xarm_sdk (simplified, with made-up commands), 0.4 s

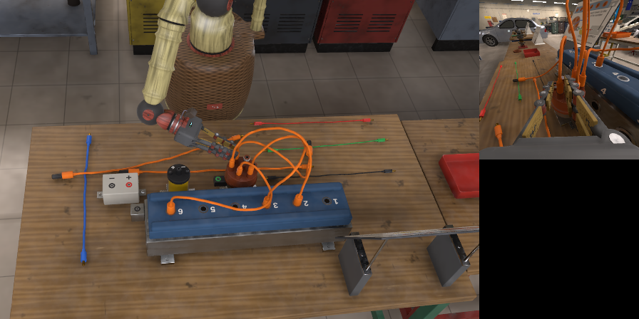R 587 -28 982, 42 86 -28, 90 -43 3, 24. Base. Camera 1589 -351 2262, -59 21 -78, 20 97 11
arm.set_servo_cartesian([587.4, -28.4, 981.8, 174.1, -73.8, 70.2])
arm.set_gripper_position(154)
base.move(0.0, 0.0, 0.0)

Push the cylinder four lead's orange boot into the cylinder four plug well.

arm.set_servo_cartesian([587.5, -29.9, 982.3, 174.1, -73.8, 70.1])
arm.set_gripper_position(148)
base.move(-0.1, 0.1, 0.0)
